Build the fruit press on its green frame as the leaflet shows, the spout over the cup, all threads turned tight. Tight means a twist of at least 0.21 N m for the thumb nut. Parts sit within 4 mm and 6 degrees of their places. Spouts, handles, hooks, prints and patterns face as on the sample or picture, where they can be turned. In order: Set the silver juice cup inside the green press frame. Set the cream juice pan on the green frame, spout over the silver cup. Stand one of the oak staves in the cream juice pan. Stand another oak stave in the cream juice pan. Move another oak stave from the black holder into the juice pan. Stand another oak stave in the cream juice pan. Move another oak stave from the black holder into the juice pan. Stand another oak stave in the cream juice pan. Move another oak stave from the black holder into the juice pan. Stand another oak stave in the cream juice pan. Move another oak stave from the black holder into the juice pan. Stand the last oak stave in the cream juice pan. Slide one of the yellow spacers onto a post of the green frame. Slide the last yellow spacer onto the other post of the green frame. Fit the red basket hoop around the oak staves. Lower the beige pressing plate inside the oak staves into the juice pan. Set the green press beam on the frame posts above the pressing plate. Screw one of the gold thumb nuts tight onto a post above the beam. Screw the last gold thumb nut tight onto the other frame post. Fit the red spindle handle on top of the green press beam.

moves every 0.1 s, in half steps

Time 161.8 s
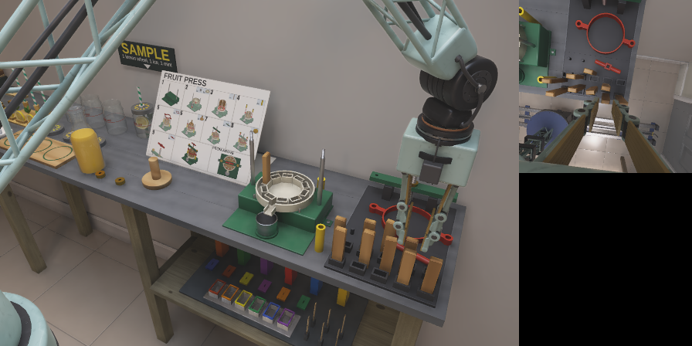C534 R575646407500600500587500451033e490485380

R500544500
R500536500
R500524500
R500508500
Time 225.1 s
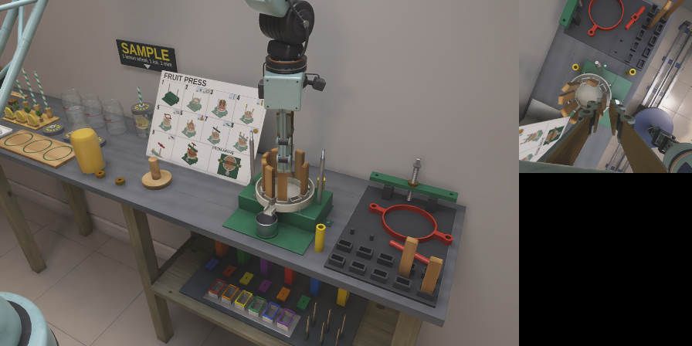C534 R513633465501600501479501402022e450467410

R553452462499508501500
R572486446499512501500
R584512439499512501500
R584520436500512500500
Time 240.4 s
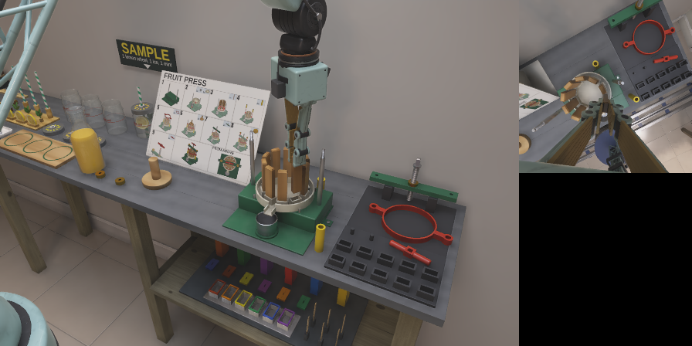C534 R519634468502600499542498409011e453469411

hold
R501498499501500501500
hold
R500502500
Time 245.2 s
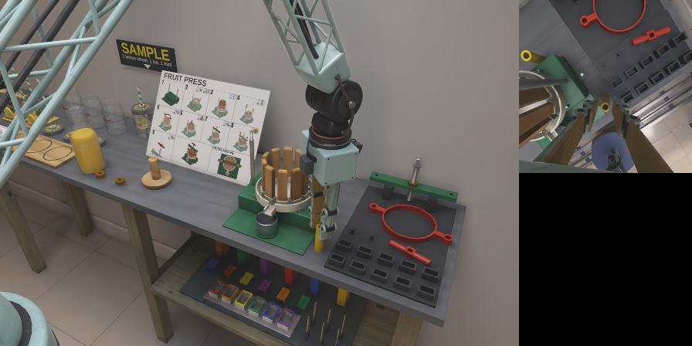C534 R533667440500600500530500405036e477483405

R497512500
R500504500
hold
hold
R500500500500500500482
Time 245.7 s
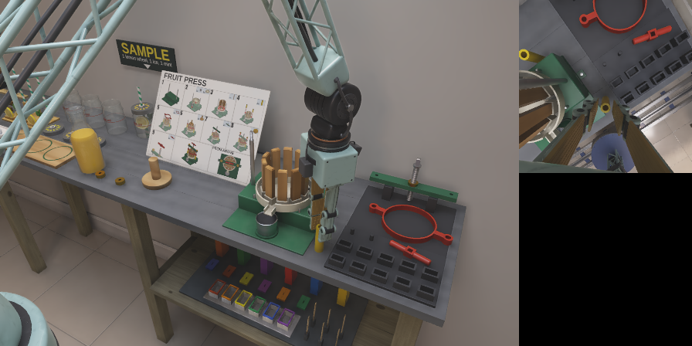C534 R533668440500600500530500405036e477484406

hold
hold
hold
hold
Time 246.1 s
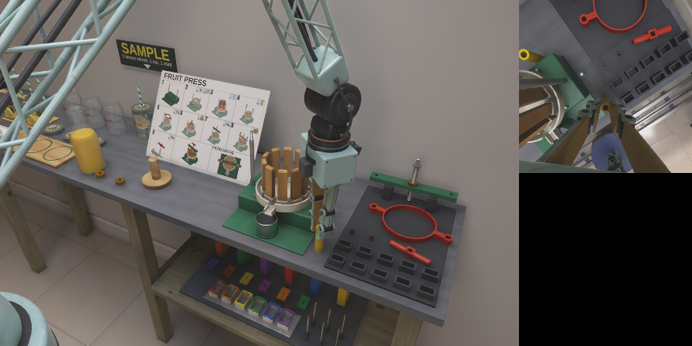C534 R533668440500600500530500405022e477484406

hold
hold
R500500500500500500496
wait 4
R500476500
R500450500
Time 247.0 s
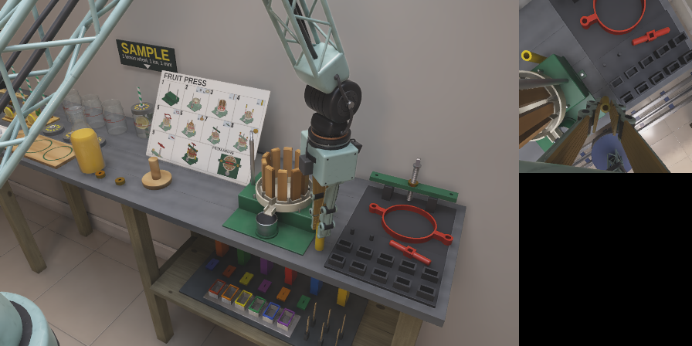C534 R533664440500600500530500405021e476483405

R500420500
R500406500
R499392499
R500390500
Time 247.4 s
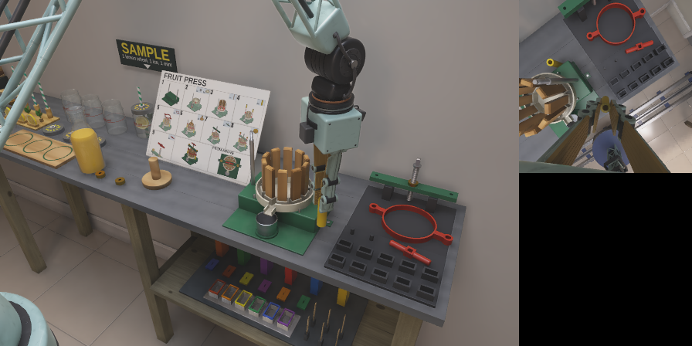C534 R533643440501600501530500405021e466472399

R502390504499502501500
R502392510499504501500
R503396524497506503500
R505402539497510503500
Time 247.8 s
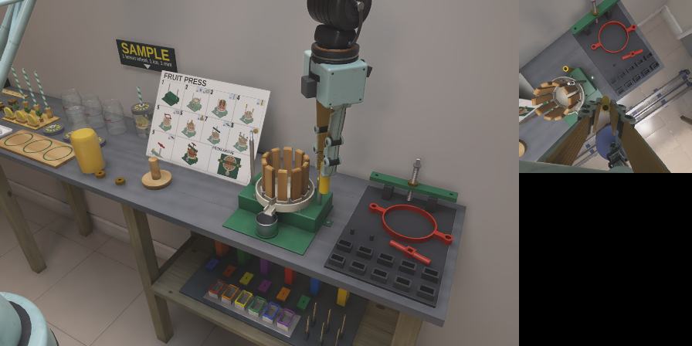C534 R533619443501600500527500404021e455463393

R509414562499516501500
R509430580501520501500
R509448592501524501500
R511462590500524500500
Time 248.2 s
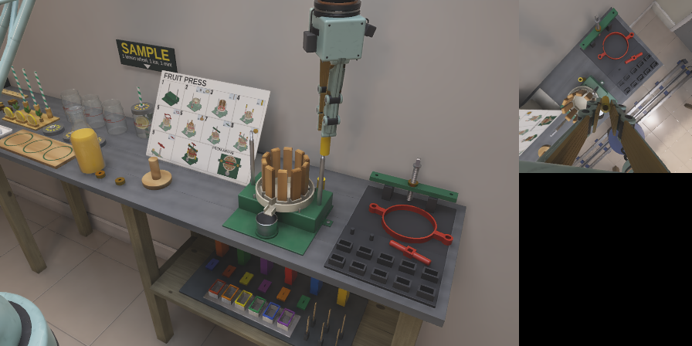C534 R535605460500600499511499401021e452463398

R508486569501518499500
R505506542503510500500
R504514520
R502512507
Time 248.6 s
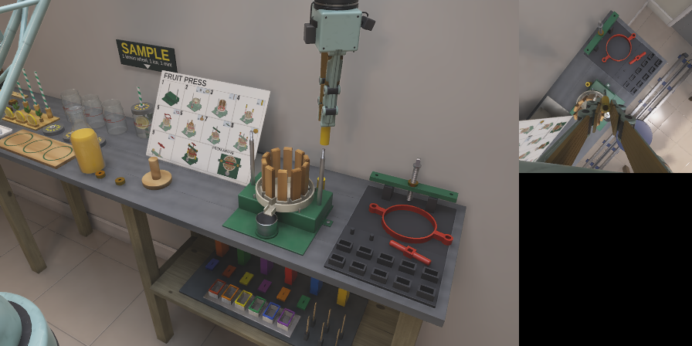C534 R536605468500600500504500400021e453466404

hold
hold
hold
hold
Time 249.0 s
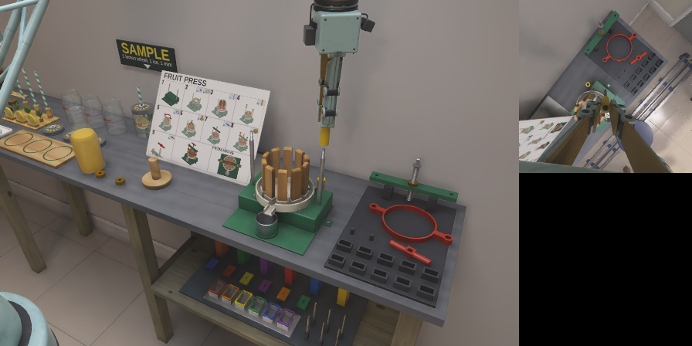C534 R536606468500600500504500400021e453466404

R501512501
R500520503
R500522503
R500518500
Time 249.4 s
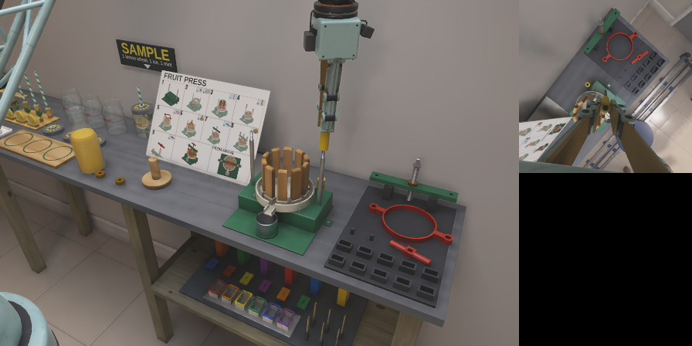C534 R536609469500600500504500400021e455468405

R499526499
R499534499
R500530500
R500522500
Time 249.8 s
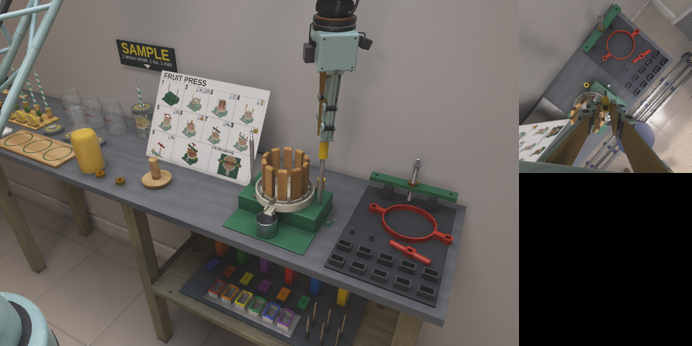C534 R536616468500600500504500400021e457469406

R500526500
R500536500
R500554500
R500566500
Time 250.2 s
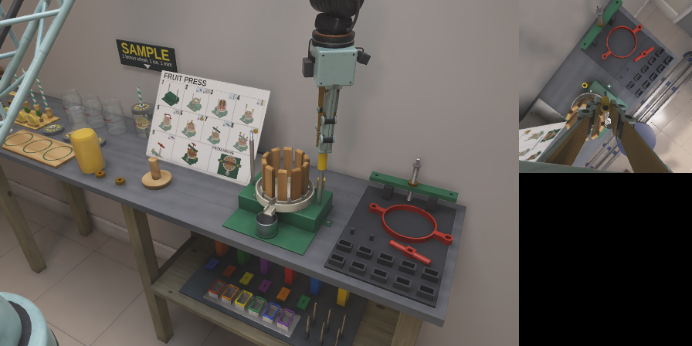C534 R536625468499600500504500400021e459472408

R501572501
R500570500
R499572499
R500572500
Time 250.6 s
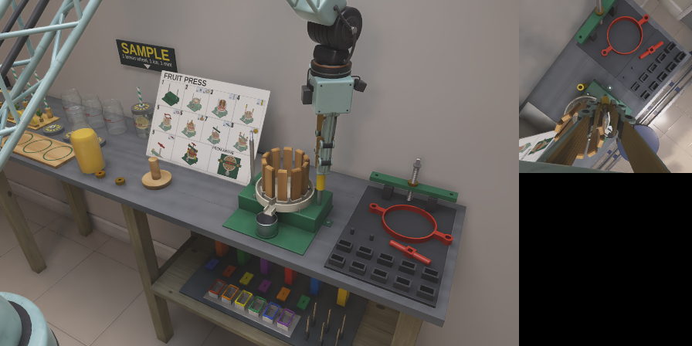C534 R536641468499600500504500400021e465478413

R500568500
R500562500
R499544499
R500526500
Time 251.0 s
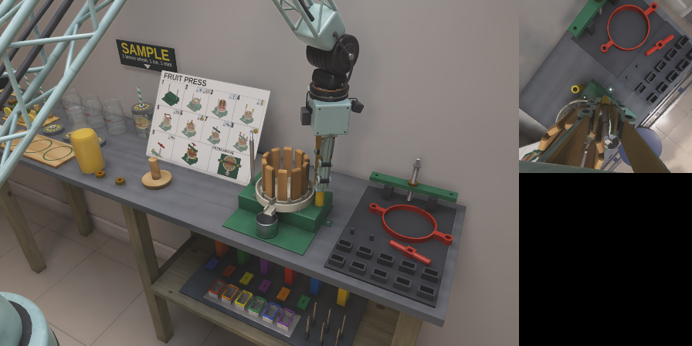C534 R536653468500600500504500400021e470485417

R500510500
hold
hold
R499504501500500500515
hold
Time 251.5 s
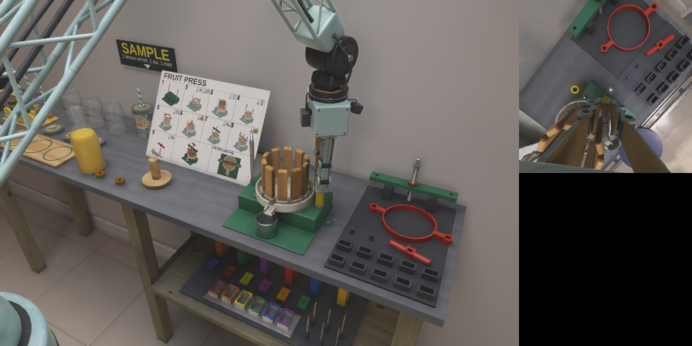C534 R536653468500600500504500400021e470485417

hold
hold
hold
hold
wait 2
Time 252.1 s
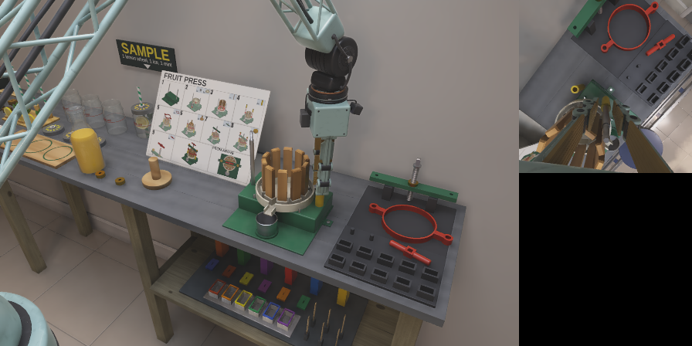C534 R536654468500600500504500400037e470485417

R500478500
R500454500
R500426500
R501410501
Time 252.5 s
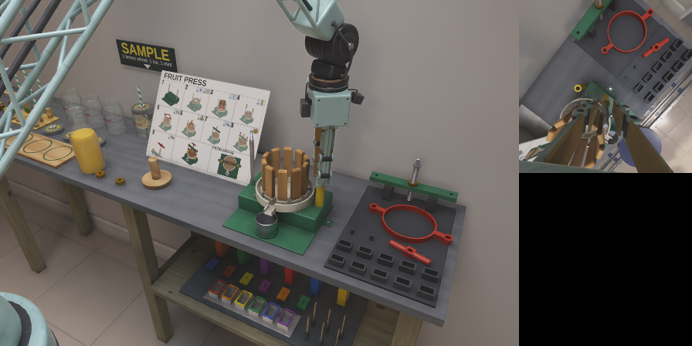C534 R536645468500600500504500400037e467481414

R500398500
R500396503
R504400514499496501500
R507412531499490501500
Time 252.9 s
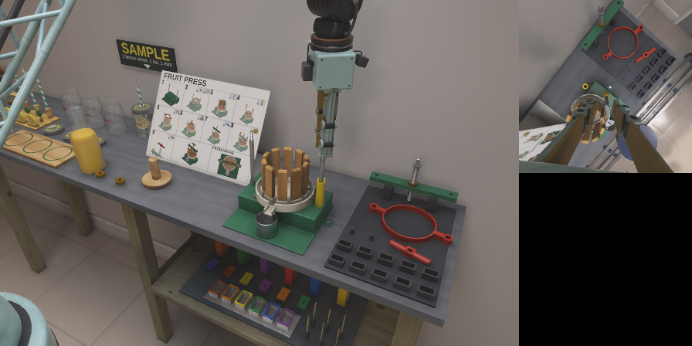C534 R536622470501600501505501400037e459472409

R513460557499482501500
R516514578499474501500
R517562577499476501500
R512582562500480500500
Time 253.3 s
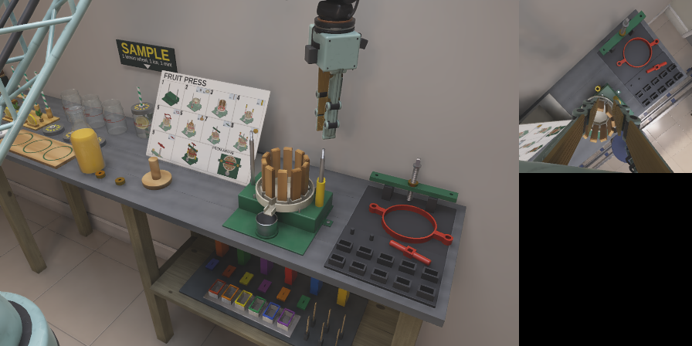C534 R539622484499600499521499402037e462479417

R508596545501484499500
R506602532504490498500
R504602517504494498500
R503596508
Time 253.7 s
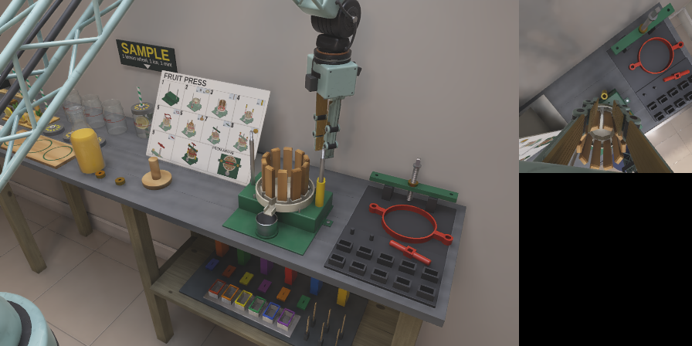C534 R540642491499600499529499404037e469491427

R500576506
R499550501
R499524499
hold
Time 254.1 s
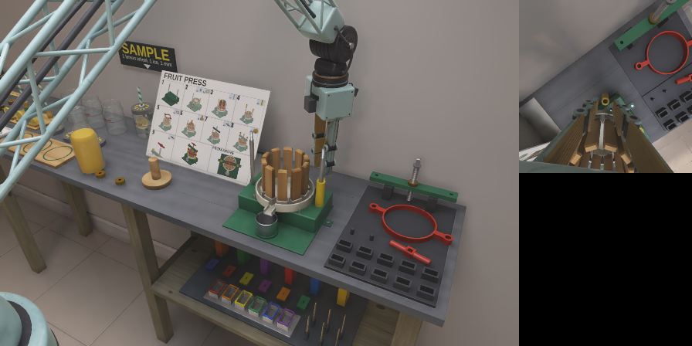C534 R540654491500600500530500404037e472496430

hold
hold
R501516501
R500530500
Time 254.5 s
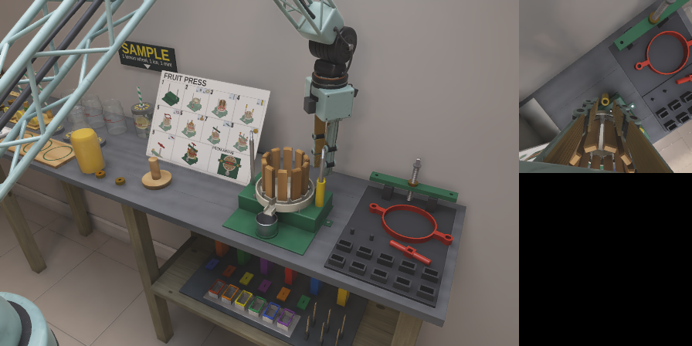C534 R540655491500600500530500404037e473496430

R499544501
R499544501
R501536501
R500524500
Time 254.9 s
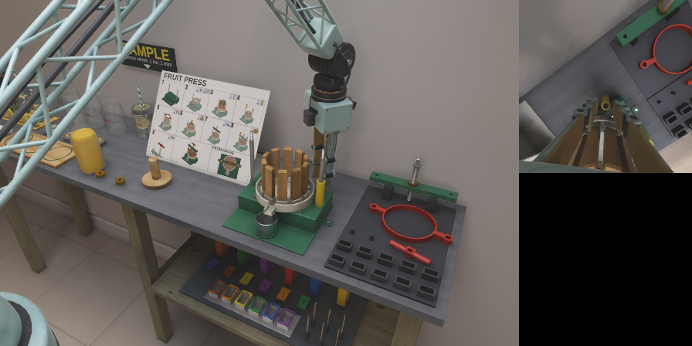C534 R540664492500600500530500404036e475501433

R499510499
hold
hold
R500500500500500500482
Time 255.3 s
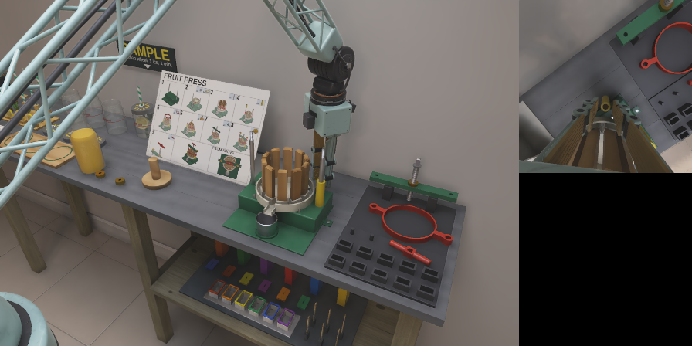C534 R540665491500600500530500404037e475502433

hold
hold
hold
hold
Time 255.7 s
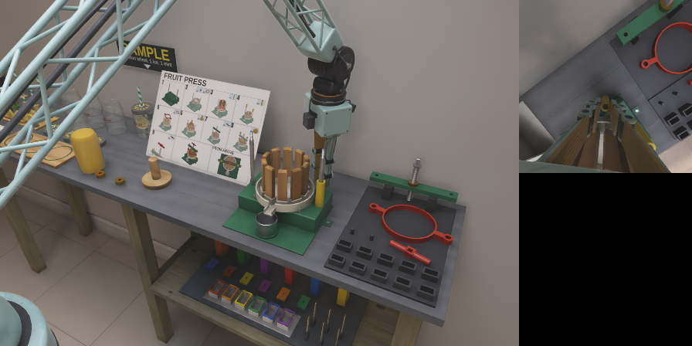C534 R540666491500600500530500404022e476502433

hold
hold
R500500500500500500495
hold
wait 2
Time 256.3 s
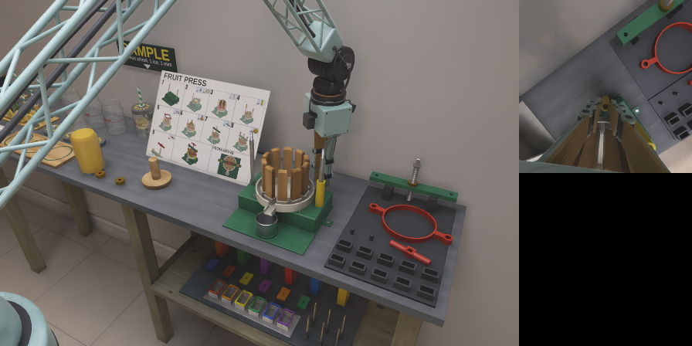C534 R540666491500600500530500404021e476502433

hold
R500476500
R500450500
R499418499
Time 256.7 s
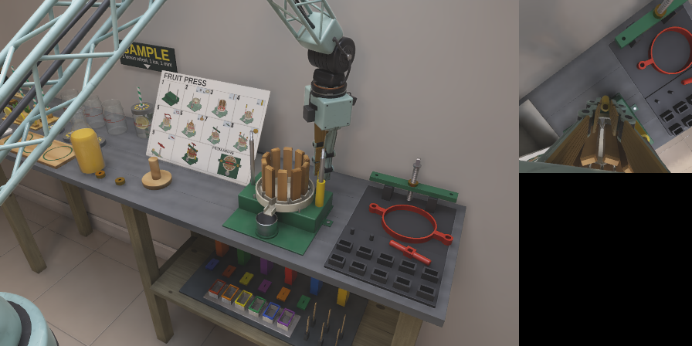C534 R540658491500600500530500404021e474499431

R500402500
R500390500
R499388501
R490392502499502501500
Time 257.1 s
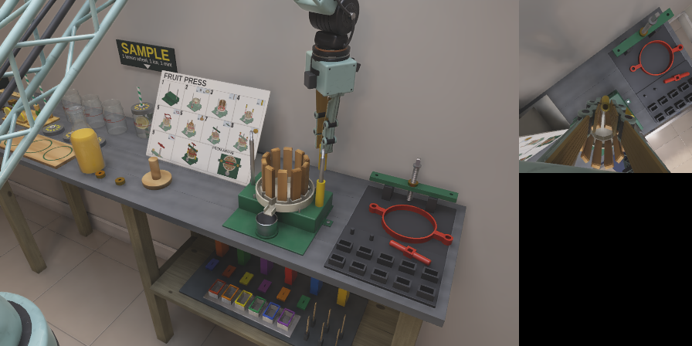C534 R540635491500600501529500404021e467487425

R477394501499506501500
R456402501499510501500
R435414504499514501500
R415432505499518501500
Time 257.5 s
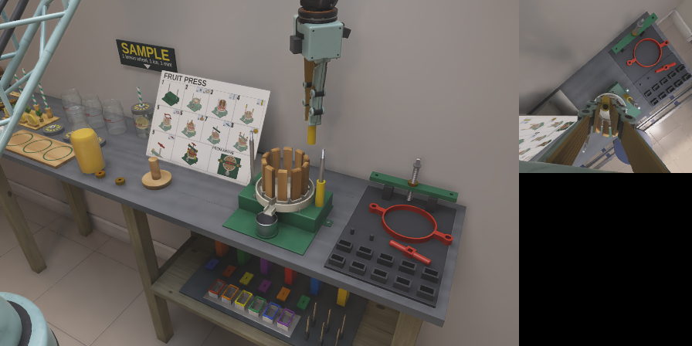C534 R529614492501600501521501402021e455475419

R401450506497522503500
R396464506497524503500
R393470506499524504500
R394474505499524504500
